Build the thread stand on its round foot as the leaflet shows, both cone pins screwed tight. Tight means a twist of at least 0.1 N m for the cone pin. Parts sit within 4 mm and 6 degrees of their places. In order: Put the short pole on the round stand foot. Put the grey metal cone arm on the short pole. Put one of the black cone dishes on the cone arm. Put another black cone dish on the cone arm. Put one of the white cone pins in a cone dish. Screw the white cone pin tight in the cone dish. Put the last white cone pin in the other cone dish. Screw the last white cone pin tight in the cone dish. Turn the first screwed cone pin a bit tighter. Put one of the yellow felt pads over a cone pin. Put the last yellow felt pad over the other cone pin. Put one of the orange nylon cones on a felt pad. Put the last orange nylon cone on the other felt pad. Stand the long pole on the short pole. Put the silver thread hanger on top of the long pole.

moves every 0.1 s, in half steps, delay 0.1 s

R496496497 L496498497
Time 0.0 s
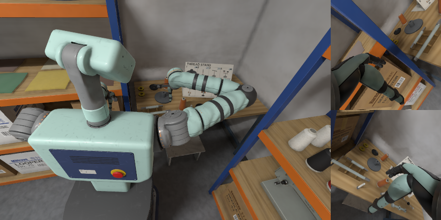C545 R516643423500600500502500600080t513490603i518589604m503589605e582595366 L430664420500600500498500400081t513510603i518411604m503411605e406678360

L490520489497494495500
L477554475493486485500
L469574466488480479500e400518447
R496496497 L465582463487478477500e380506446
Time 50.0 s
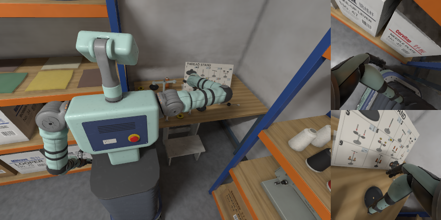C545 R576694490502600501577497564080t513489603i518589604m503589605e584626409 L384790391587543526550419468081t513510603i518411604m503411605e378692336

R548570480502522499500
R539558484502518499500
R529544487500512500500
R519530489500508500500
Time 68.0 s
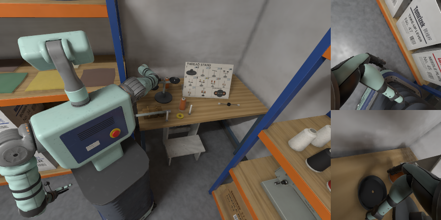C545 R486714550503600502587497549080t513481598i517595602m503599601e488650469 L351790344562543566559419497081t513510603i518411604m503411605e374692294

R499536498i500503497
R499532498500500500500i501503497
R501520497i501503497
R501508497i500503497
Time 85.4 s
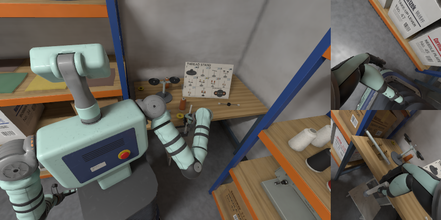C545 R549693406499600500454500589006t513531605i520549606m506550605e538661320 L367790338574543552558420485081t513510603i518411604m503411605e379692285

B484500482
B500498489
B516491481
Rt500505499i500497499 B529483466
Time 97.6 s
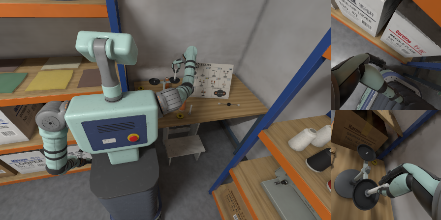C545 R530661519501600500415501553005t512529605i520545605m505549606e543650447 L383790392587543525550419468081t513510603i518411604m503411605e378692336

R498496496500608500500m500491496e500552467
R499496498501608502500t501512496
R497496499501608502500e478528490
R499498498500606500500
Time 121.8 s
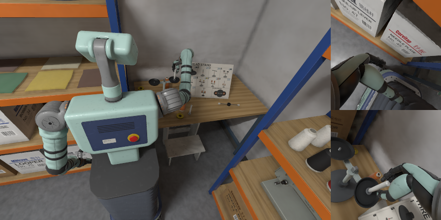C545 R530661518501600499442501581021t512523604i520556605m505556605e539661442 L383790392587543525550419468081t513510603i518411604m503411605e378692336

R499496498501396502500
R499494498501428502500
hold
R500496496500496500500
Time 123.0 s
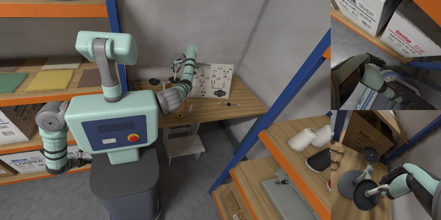C545 R530661519500600500405500531008t513528604i520546606m505550606e540647450 L383790392587543525550419468081t513510603i518411604m503411605e378692336

Rt500504498i499498498m500498498
Rt501509497i499497498m500496497
R499496498500504500500t501510497i499497498m500495497
R499496498500538500500t500505499i500499500m500496499e496532486
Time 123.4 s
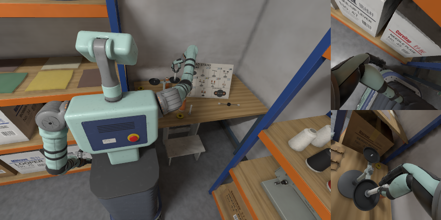C545 R530661519500600500405500531004t513530604i519543604m505550605e540647450 L383790392587543525550419468081t513510603i518411604m503411605e378692336

R501498497500580500500
R500496496500602500500t500506498i500499499m500495498e500570462
R500496496500608500500t501507498i499498499m499494497
R499498498500608500500t501508497m499493497e486546475
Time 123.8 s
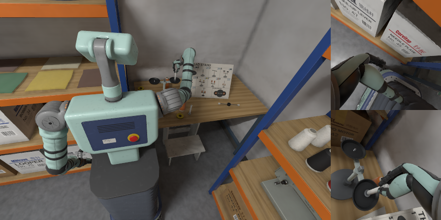C545 R530661518500600499440501580004t513530604i519542604m506550606e540657444 L383790392587543526550419468081t513510603i518411604m503411605e378692336

R499496498502608499500
R499496498502608499500i500498499m500493497e460522499
R499496498501606502500t501508498
R501496497500608500500
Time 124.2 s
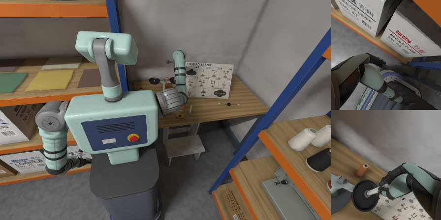C545 R530661519500600500519500598003t513530603i519542604m505550605e535665441 L383790392587543525550419468081t513510603i518411604m503411605e378692336

R501496497499608498500
R499496498499608498500
R499498498499610498500
R499498498499610498500
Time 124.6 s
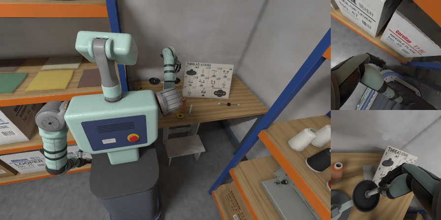C545 R530661519499600501585501552003t513530604i519541604m506550605e516664446 L383790392587543525550419468081t513510603i518411604m503411605e378692336

R499496498497602499500i500499500
R496498497497532499500t500503499m500497499
R496498497499446498500t500499500i500501500m500501500
R503498496499402498500m500501500
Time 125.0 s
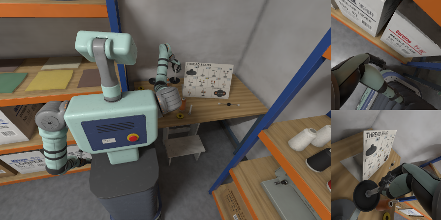C545 R530661519499600501599501512003t513530604i520542604m506550606e502653452 L383790392587543525549419468081t513510603i518411604m503411605e378692336

R501498497499390498500t500498500i500502500m500502500e585554469
R502498499500388500500t499498500i500503500m500502500
R502500499498388501500t500495500i500506500m500505500
R499498498498388501500t499493500i500510501e585508478
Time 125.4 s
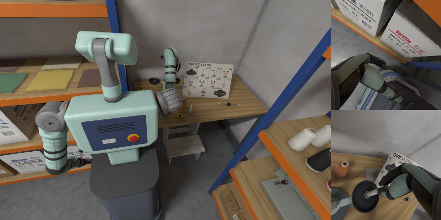C545 R530661519500600500559499581008t513527604i520544604m506553606e518665445 L383790392587543525550419468081t513510603i518411604m503411605e378692336

R499498498500388500500i501510501
R501496497501390502500t500498500
R504496498499390503500i500504500
R502496499499390503500e526462519
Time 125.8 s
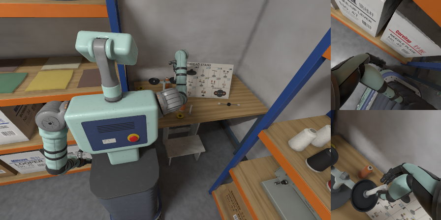C545 R530661518501600500481500598021t513522604i520554605m506556606e534665441 L383790392587543525550419468081t513510603i518411604m503411605e378692336

R502496499499390503500
R499494498499390503500
R499494498501392502500i500500501e497422541
R501494497501428502500
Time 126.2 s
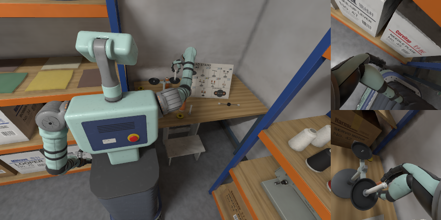C545 R530661519501600499414501551021t513522604i520556605m506556606e539654446 L383790392587543525550419468081t513510603i518411604m503411605e378692336

R501494497501474502500
hold
R498494496t500501501i500497500m500497500
Rt500504501i500494500m500494500
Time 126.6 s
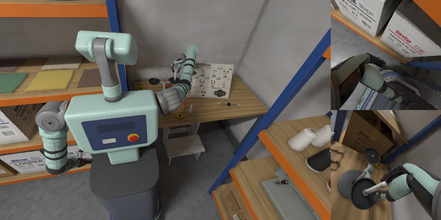C545 R530661519500600500405500531021t513522604i520556606m506556606e538647450 L383790392587543525550419468081t513510603i518411604m503411605e378692336

Rt500505500i500494500
Rt500506500i500493500m500494500
Rt500506500i500493500m500494500
Rt500502500i500493500m500494500
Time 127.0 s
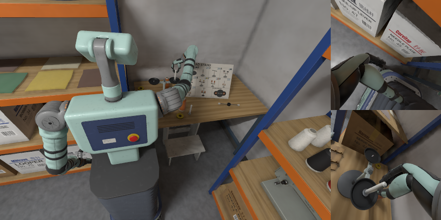C545 R530661519500600500405500531010t513527605i520549606m506549606e538647450 L383790392587543525550419468081t513510603i518411604m503411605e378692336

R501496497500502500500t500500499i500498499m500494499
R499498498500536500500t501507498i499495498m499498499
R499498498499580498500t501513497i498495498m499498498e502566466
R500496496500604500500t502516495i498493497m499498497
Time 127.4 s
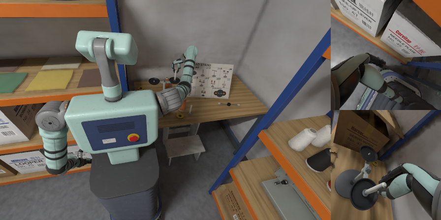C545 R530661519500600500413500550005t512527605i521547606m505543605e539650449 L383790392587543525550419468081t513510603i518411604m503411605e378692336

R500498496501608502500t503513496i498492497m500498498e490562465
R498498496500608500500t505511496i498491496
R499498498500608500500t506510497i498490496e472534487
R497498499502610499500t507510497
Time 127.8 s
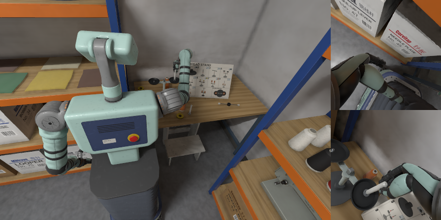C545 R530661518500600499477501597001t509531604i521547606m505542603e537663442 L383790392587543526550419468081t513510603i518411604m503411605e378692336

R497498499500610500500
R499498498500608500500
R499498498499610498500
R498498496499610498500
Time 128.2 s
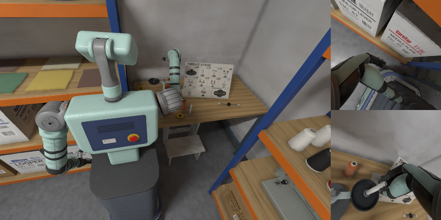C545 R530661519499600500557501582001t510531604i522547606m505542603e525666443 L383790392587543525550419468081t513510603i518411604m503411605e378692336

R496496497499608498500t508510497i496491497
R499496498498608496500
R499496498496606497500e431422537
R496496497498572496500
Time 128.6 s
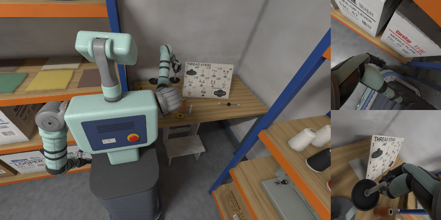C545 R530661519499600501599501514001t511531604i521548606m505542603e506657450 L383790392587543525550419468081t513510603i518411604m503411605e378692336

R496496497499528498500
hold
hold
R501496497500456500500t506509497i498490496
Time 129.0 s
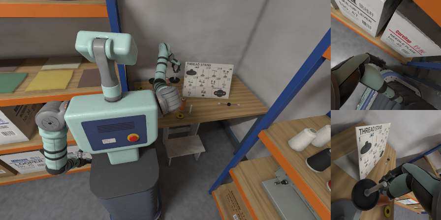C545 R530661519500600500600500492002t511531604i521548607m505542603e500650453 L383790392587543525550419468081t513510603i518411604m503411605e378692336

R502496499500414500500t503504499i499496499
R503496496502398499500t499500500i499500500m500501500e578566468
R503498496500396500500t499500500i499501500m500502500
R501498497500396500500t499499499i500501499m500503500
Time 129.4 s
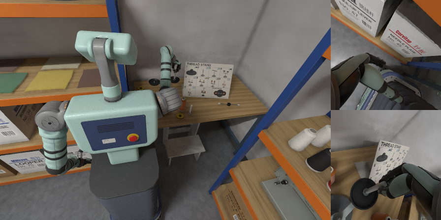C545 R530661519500600501586500550004t512529605i521550607m505542603e510661448 L383790392587543525550419468081t513510603i518411604m503411605e378692336

R501498497500396500500t499498499i500502499m500503500e588522475
R499498498500396500500t500495500i500504500m500505501
R501498497498398501500t500493500i499508499m500510501
R501496497499396503500t501495500i500505499m500510502
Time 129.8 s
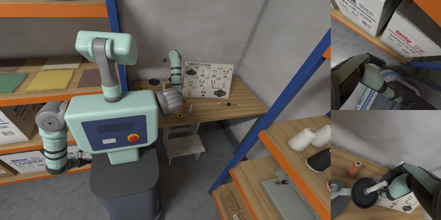C545 R530661519501600500526500597011t511526604i521554606m505547603e528666442 L383790392587543525550419468081t513510603i518411604m503411605e378692336

R501496497501396502500t501498500i500502499
R502494499501398502500
R502494499499396503500
R501496497499396503500e507448530
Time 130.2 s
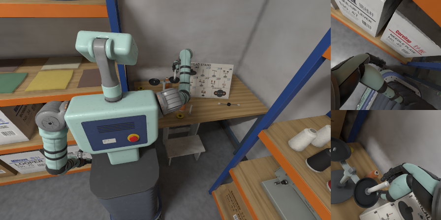C545 R530661519501600500450501587021t512523604i520557605m505555605e538662442 L383790392587543525550419468081t513510603i518411604m503411605e378692336

R499496498501404502500i500499500m500501500
R499494498501442502500
R501494497501482502500
hold
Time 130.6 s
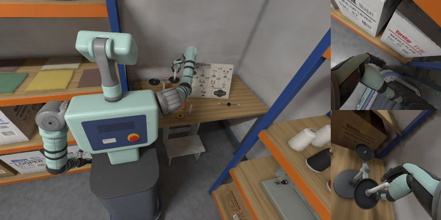C545 R530661519500600500412500547021t512523604i520556605m505556605e540651448 L383790392587543525550419468081t513510603i518411604m503411605e378692336

Rt501502500i500498500m500498500
Rt501504500i500495500m500496500
hold
Rt500503500i499495500m500496500
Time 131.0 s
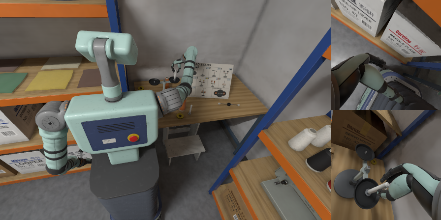C545 R530661519500600500412500547016t513525604i521553605m505554605e540651448 L383790392587543525550419468081t513510603i518411604m503411605e378692336

Rt500503500i499495500m500496500
Ri500495500m500496500
Rt500503500i500495500m500495500
Rt500499500i500495500m501500500
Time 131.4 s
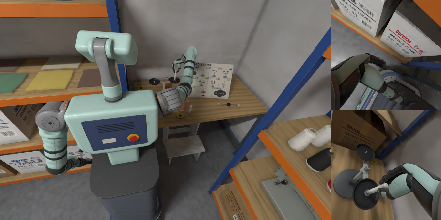C545 R530661519500600500412500547008t513528604i520548606m505550605e540651448 L383790392587543525550419468081t513510603i518411604m503411605e378692336

R499496498500506500500t500501500i500497500m500499500
R499496498500542500500t500505499i499498499m500498499
R500498496500582500500t500509497i499498498m500496498e497554470
R500496496500598500500t501507498i499499499m500497499
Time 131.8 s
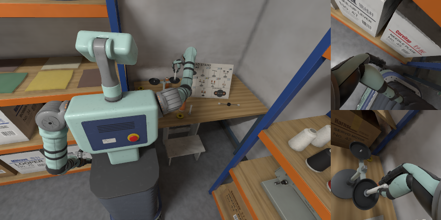C545 R530661519500600500425500566006t512528604i520545606m505549605e540654446 L383790392587543525550419468081t513510603i518411604m503411605e378692336

R498496496500602500500t502507498m500496498e485544476
R497498499500602500500t502507498i499498499m499495498
R499498498500600500500t502508498i499497499
R499498498500600500500t502509497i499496498m499494497
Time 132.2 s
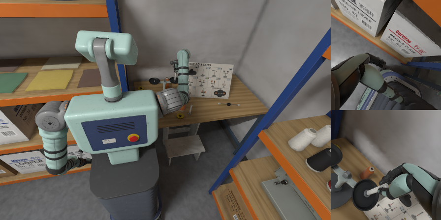C545 R530661519500600500493500600005t512529604i519545605m505549605e537664441 L383790392587543525550419468081t513510603i518411604m503411605e378692337

R499498498500602500500
R497496499499602498500t502509497
R497496499499602498500m500494498
R498496496499602498500
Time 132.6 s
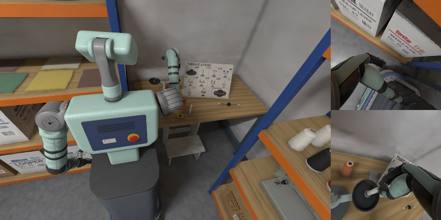C545 R530661519499600500565500576005t512529604i519545605m505549605e524665444 L383790392587543525550419468081t513510603i518411604m503411605e378692337

R498498496499602498500
R499498498497602499500
R496498497496594497500
R495496498498556496500
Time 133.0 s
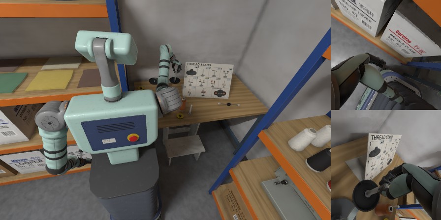C545 R530661519499600501600501508005t513529604i519545605m505549605e505656451 L383790392587543525550419468081t513510603i518411604m503411605e378692337

R496496497499518498500
hold
hold
Rt501507498i500497499m500495498
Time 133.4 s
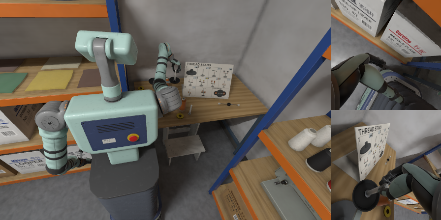C545 R530661518500600501600500491005t513530604i519545605m505549605e500650453 L383790392587543525550419468081t513510603i518411604m503411605e378692336

R500496500t500502500i500499500m500498500
Rt500499500i500501500m500501500
R501494497t500499500i500501500m500501500
Rt500498500i500502500m500502500
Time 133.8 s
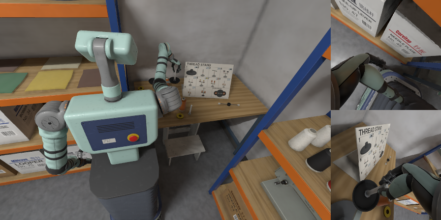C545 R530660519500600500600500492007t512528604i520546605m505550606e500649453 L383790392587543525550419468081t513510603i518411604m503411605e378692336

R501490497t500498500i500503500m500502500
R501470497t500495500i500508500m500507500
R504454494500498500500t500498500i500505500m500502500
R518472472500488500500t500493500i500509500m500506499
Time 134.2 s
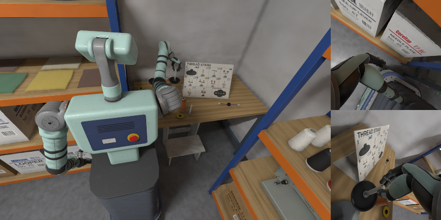C545 R530656518500600500600500492016t512525604i520551605m505555606e499648454 L383790392587543525550419468081t513510603i518411604m503411605e378692336

R533502447500478500500i500508500m500505499
R542532434500472500500
R545548431499466498500
R545554431497464499500t501499500
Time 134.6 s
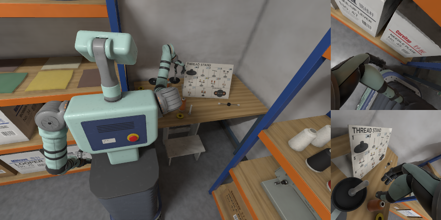C545 R537659507500600501600500510028t512519604i520560605m505560605e502658449 L383790392587543525550419468081t513510603i518411604m503411605e378692336

R544556433498466501500
R544556433498466501500e557576429
R543554431497464499500
R543554431497464499500
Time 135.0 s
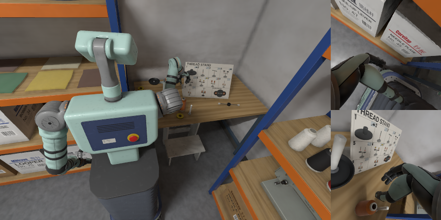C545 R546671493500600501593500536029t513519604i520560605m505560605e512677434 L383790392587543525550419468081t513510603i518411604m503411605e378692336

R544554433500466500500
R542554434500466500500e573544400
R540552435498466501500e576532394
R537546443499470503500e568518400
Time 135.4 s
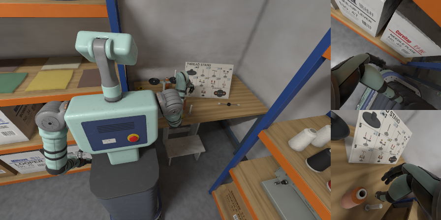C545 R555684478501600500580499560029t513519604i520560605m505560605e527689413 L383790392587543525550419468081t513510603i518411604m503411605e378692336

R533538452501476502500e557506409
R526532457500480500500e549500420
R522524466500482500500
R513512481
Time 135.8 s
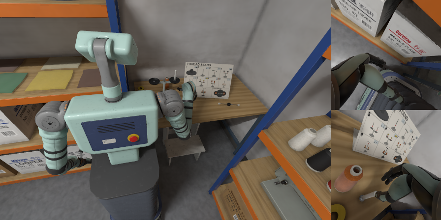C545 R561693468501600500568499574029t513519604i520560605m505560605e540692392 L383790392587543526550419468081t513510603i518411604m503411605e378692337

hold
R499498498
hold
R500500500
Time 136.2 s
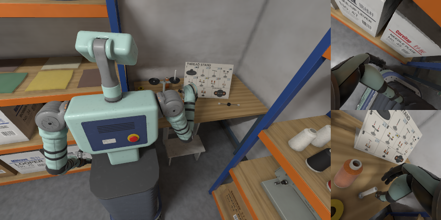C545 R562694466500600501566499575029t513519604i520560605m505560605e542691387 L383790392587543525550419468081t513510603i518411604m503411605e378692337

R500512500498498501500
R497522499
R497526499
R500526500
